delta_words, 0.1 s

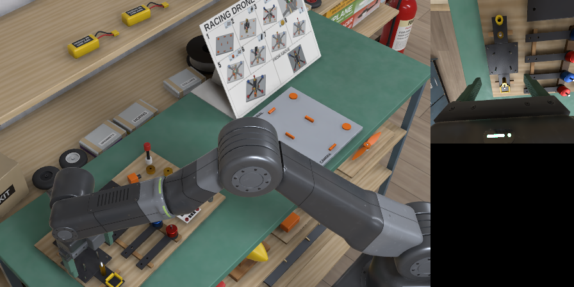R -264 1063 668, 0 100 0, 61 0 79, 95. Base. Camera 2004, 1 73 69, 100 -1 0

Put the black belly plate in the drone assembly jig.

R down 28 away 4 B500500500
